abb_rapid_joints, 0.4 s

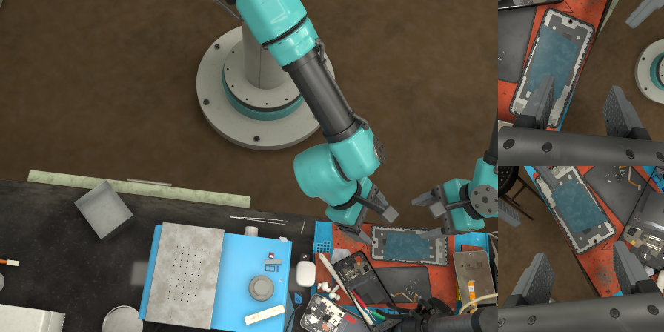R joints -26 67 72 23 19 119, 733 179 833, 30 59 -76, 89 -45 0, 72. L joints 10 54 73 19 51 73, 726 298 817, 10 -56 -82, -99 -13 -4, 60. Camera 969 -54 1838, -33 -1 -94, 0 100 0
T_ROB_R: MoveAbsJ [-26.1,67.3,71.6,23.4,19.2,119.4], vmax, fine, tool0;
T_ROB_R: g_MoveTo 72.0;
T_ROB_L: MoveAbsJ [10.5,54.3,72.6,19.4,51.3,73.0], vmax, fine, tool0;
T_ROB_L: g_MoveTo 60.0;

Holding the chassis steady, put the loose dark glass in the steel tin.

T_ROB_L: MoveAbsJ [11.0,56.0,72.1,19.5,51.1,71.1], vmax, fine, tool0;
